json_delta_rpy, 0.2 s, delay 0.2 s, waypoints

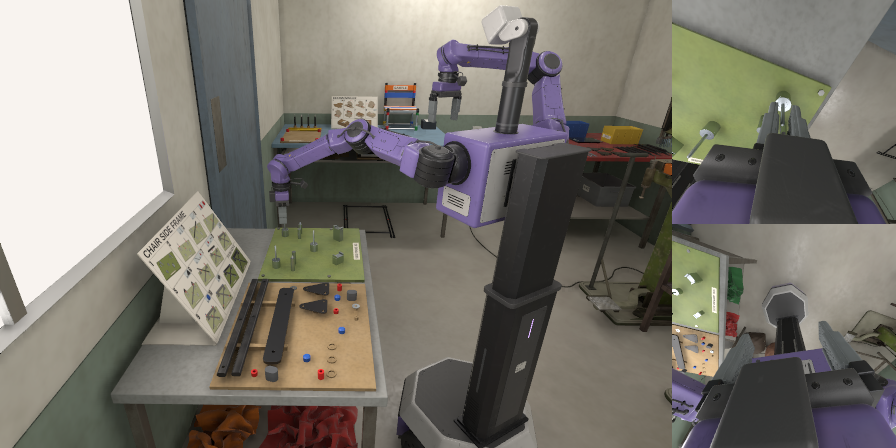R 357 -37 463, 0 0 -100, 0 -100 0, 94. L 587 508 83, 0 0 -100, 95 -32 0, 18. Base. Camera -743 992 702, 80 -43 -41, -47 -88 1

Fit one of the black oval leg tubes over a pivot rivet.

{"right": {"position": {"x": -0.5, "y": -0.3, "z": 0.2}}, "left": {"position": {"x": -15.3, "y": 7.9, "z": 27.5}, "rotation": {"roll": -0.1, "pitch": 0.0, "yaw": -0.4}}}
